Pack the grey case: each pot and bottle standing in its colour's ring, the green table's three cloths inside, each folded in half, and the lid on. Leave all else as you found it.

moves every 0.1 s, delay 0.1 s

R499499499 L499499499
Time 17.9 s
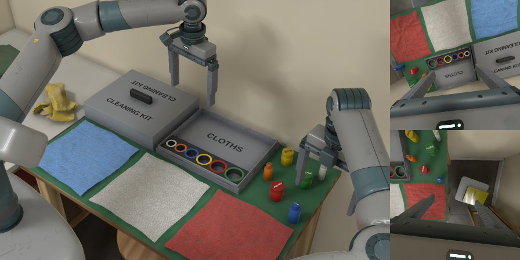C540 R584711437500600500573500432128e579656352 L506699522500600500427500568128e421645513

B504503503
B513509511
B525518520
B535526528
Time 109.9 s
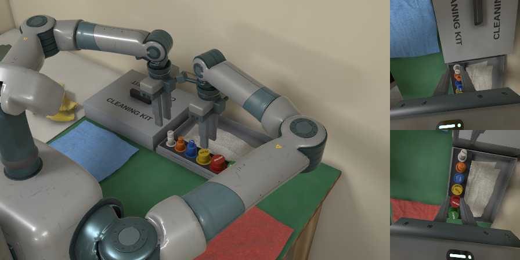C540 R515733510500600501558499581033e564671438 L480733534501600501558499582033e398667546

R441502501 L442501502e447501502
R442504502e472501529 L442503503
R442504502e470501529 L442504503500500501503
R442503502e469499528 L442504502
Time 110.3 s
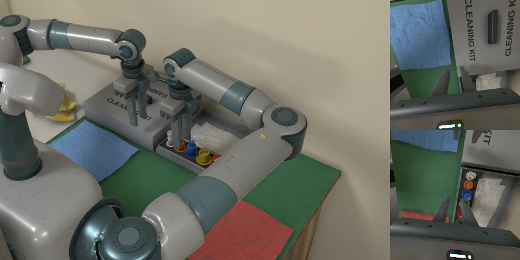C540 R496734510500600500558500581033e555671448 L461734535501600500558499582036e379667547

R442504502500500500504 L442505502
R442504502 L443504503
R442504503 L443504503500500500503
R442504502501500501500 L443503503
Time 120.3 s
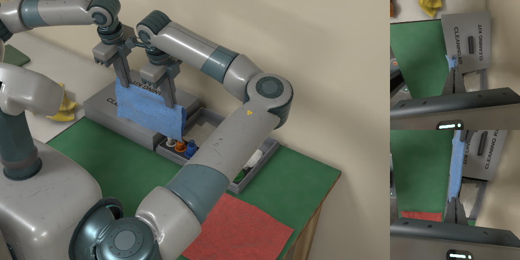C540 R492706519512598517556480580002e546653452 L458705543511598516556480580002e366655544

R545498503504500497500 L544499503504500497500
R545499503504500497500 L544499504504500497500
R545499503504500497500 L544499504505500497500
R545499503504501497500 L544499504505500497500
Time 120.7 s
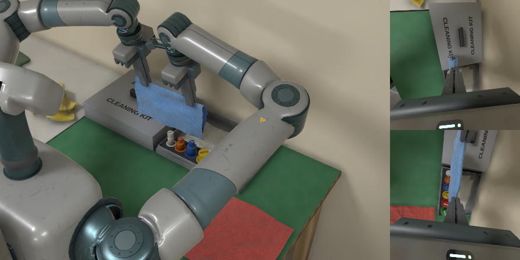C540 R507706520514597521556475579002e554654446 L472705545514597520556475579002e379654545

R545499503504501497500 L544499504505500497500e538498498
R545499504504500497500 L544499504504500497500e537498497
R544499505504500497500 L544499505504500497500e537499496
R544500506504500496500 L544500506504500497500e537500495
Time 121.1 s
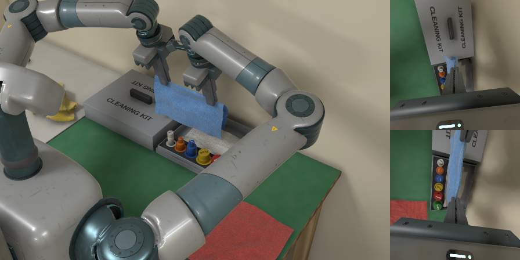C540 R522706522517595525555470578002e560655439 L487705546517595524555470578002e391654545

R544500507504500496500 L543501509505500497500
R543501510504500497500 L542501511505500497500
R542502513504500497500 L541502514504500497500
R541504515 L540504516504500497500
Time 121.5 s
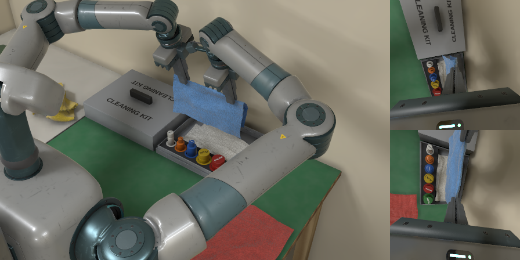C540 R536706525520594529554465576002e565657434 L501706549520594529554465577002e403653543

R539506519503500497500 L538506520504500497500
R537507521503500497500e501509501 L536507522504500497500
R535509523504500497500e499508504 L534510524504500497500
R532512523504500497500 L531512524
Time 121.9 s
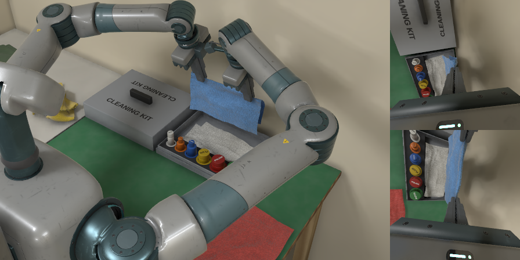C540 R549708532522592531553461575002e566660433 L514708556522592532553461575002e414655541

R526518519 L525518520503500498500
R519522514 L518522515
R511524508 L510524510
R505522504 L504522505e505513500
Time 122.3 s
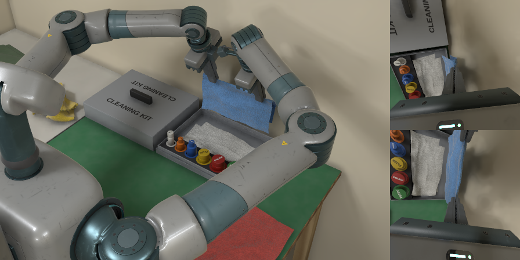C540 R558715538524591534552459574002e566663434 L523714562524591534552458574002e421659539

R501518501 L501518502e503510500
R500513499 L499514501
R500507499
L499503500
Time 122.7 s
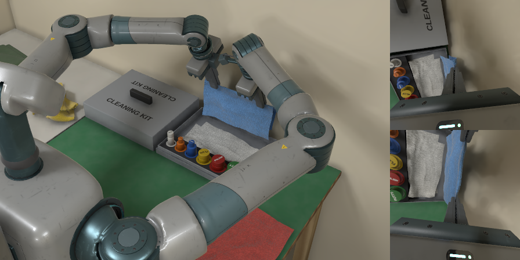C540 R558721539524591534552458574002e566667434 L524720563524591534552458574002e422663539

hold
hold
hold
hold
